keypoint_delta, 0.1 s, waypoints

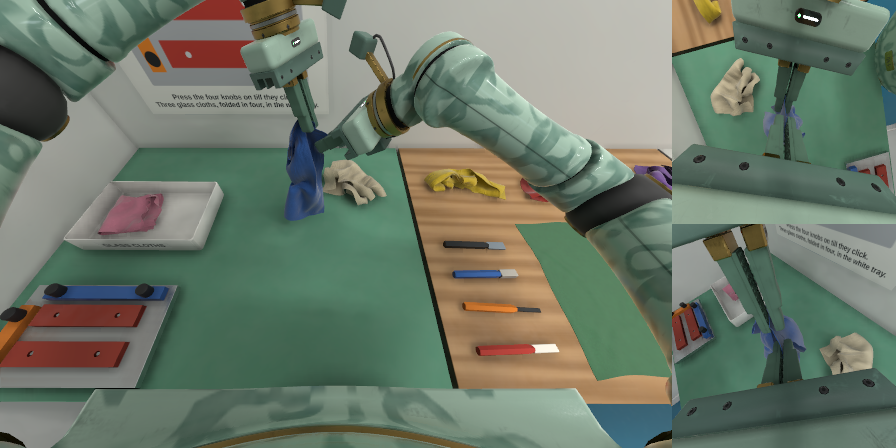R -21 248 350, -69 63 35, 46 1 89, 2. L -47 212 358, 24 96 -12, -47 1 -88, 4. Base. Head 0 55. Camera 1290, 0 82 57, 100 0 0

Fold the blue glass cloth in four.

R506504497498501497503501505 L500499499497500495501500502 B500500500 E499500
